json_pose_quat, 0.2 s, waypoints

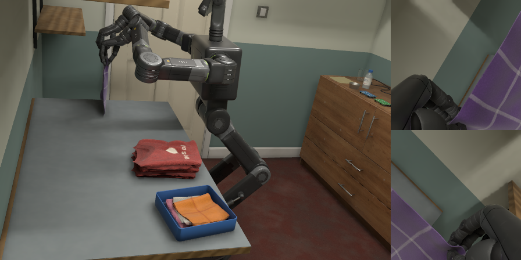R 494 -280 265, 14 -2 -99, 97 21 13, 0, tips 16 46 121, 22 57 125, 4 55 123, -13 52 122, -27 54 109. L 493 -43 264, 20 13 -97, -91 38 -13, 0, tips 15 -41 125, 23 -51 126, 4 -49 127, -13 -47 122, -28 -49 110. Base. Camera 593 1815 784, -26 -88 -40, -96 23 13
{"right": {"position": [0.494, -0.280, 0.265], "rotation": [0.060, 0.629, 0.774, 0.037], "gripper": 0.000, "thumb": [0.016, 0.046, 0.121], "index": [0.022, 0.057, 0.125], "middle": [0.004, 0.055, 0.123], "ring": [-0.013, 0.052, 0.122], "little": [-0.027, 0.054, 0.109]}, "left": {"position": [0.493, -0.043, 0.264], "rotation": [0.118, -0.555, 0.824, -0.002], "gripper": 0.000, "thumb": [0.015, -0.041, 0.125], "index": [0.023, -0.051, 0.126], "middle": [0.004, -0.049, 0.127], "ring": [-0.013, -0.047, 0.122], "little": [-0.028, -0.049, 0.110]}, "base": [0.000, 0.000, 0.000]}

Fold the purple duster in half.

{"right": {"position": [0.482, -0.279, 0.250], "rotation": [0.057, 0.629, 0.775, 0.029], "thumb": [0.017, 0.055, 0.117], "index": [0.020, 0.047, 0.122], "middle": [0.004, 0.053, 0.123]}, "left": {"position": [0.482, -0.043, 0.249], "rotation": [0.113, -0.554, 0.824, 0.005], "thumb": [0.018, -0.064, 0.115], "index": [0.020, -0.038, 0.120], "middle": [0.005, -0.041, 0.123], "little": [-0.027, -0.049, 0.110]}}
